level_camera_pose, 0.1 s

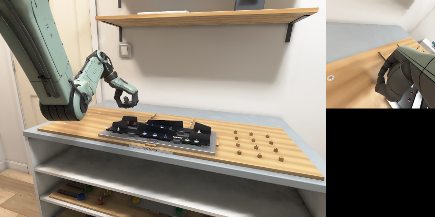R -169 251 874, -2 100 9, 98 1 18, 0, tips 22 46 129, 25 62 131, 8 52 86, -13 49 77. Base. Camera 312, 1 27 96, 100 -3 0
R458563468498600509598501518000t500500500i500500500m500500500r500500500 B500500500

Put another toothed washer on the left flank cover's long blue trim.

R449563478497599510598501518000t500501499i500499499
